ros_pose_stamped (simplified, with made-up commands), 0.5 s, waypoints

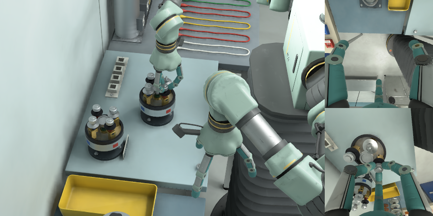R 463 -53 159, 0 0 -100, -54 84 0, 18, tips 0 -17 146, 14 8 146, -15 8 146. L 329 412 329, 0 0 -100, 45 -89 0, 142, tips 0 82 147, 71 -41 147, -71 -41 147. Base. Camera 429 1178 1266, 2 -71 -70, -100 -5 2
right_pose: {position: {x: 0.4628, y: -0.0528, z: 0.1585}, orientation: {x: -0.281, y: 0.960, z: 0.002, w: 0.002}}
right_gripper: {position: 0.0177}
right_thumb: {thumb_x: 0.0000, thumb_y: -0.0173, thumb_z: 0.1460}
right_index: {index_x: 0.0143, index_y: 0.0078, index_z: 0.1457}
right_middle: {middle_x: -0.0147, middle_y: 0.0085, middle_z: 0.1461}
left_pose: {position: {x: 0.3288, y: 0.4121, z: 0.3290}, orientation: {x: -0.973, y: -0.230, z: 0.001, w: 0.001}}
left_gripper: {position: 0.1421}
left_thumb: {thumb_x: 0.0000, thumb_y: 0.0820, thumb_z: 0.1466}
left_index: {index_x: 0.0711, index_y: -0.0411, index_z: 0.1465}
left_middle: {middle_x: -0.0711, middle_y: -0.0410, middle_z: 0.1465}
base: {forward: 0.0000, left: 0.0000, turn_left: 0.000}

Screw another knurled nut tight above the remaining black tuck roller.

right_pose: {position: {x: 0.4630, y: -0.0520, z: 0.1573}, orientation: {x: 0.111, y: 0.994, z: 0.002, w: -0.001}}
right_gripper: {position: 0.0032}
right_thumb: {thumb_x: 0.0000, thumb_y: -0.0048, thumb_z: 0.1402}
right_index: {index_x: -0.0004, index_y: 0.0004, index_z: 0.1382}
right_middle: {middle_x: -0.0018, middle_y: -0.0025, middle_z: 0.1391}
left_pose: {position: {x: 0.3288, y: 0.4122, z: 0.3290}, orientation: {x: -0.973, y: -0.230, z: 0.001, w: 0.002}}
